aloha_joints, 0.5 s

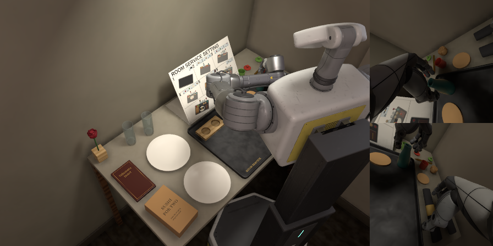R joints -13 40 -20 129 6 -72 46, 440 -357 72, 0 0 -100, 99 -16 0, 57, tips 10 0 134, 16 102 136, 7 47 80, -11 44 71. L joints 61 2 -84 78 17 -70 62, 601 -212 102, 19 18 -96, -81 58 -5, 52, tips 13 -16 134, 26 -84 135, 7 -85 136, -11 -80 131. Torso joints 854. Base. Camera -460 616 1282, 59 -21 -78, -34 -94 0
[1.069, 0.029, -1.467, 1.361, 0.290, -1.226, 1.074, 0.50, 0.013, -0.016, 0.134, 0.026, -0.084, 0.135, 0.007, -0.085, 0.136, -0.011, -0.080, 0.131, -0.224, 0.691, -0.343, 2.259, 0.101, -1.255, 0.797, 0.55, 0.010, 0.000, 0.134, 0.016, 0.102, 0.136, 0.007, 0.047, 0.080, -0.011, 0.044, 0.071, 0.854, 0.000, 0.000, 0.000]

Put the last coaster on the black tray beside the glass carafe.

[1.065, 0.324, -1.367, 1.808, 0.375, -1.369, 1.018, 0.69, 0.012, -0.007, 0.134, 0.024, -0.095, 0.136, 0.006, -0.095, 0.136, -0.011, -0.095, 0.131, 0.000, 0.642, -0.400, 2.062, 0.150, -1.254, 0.760, 0.55, 0.011, 0.000, 0.134, 0.017, 0.102, 0.136, 0.007, 0.047, 0.080, -0.011, 0.044, 0.071, 0.854, 0.000, 0.000, 0.000]
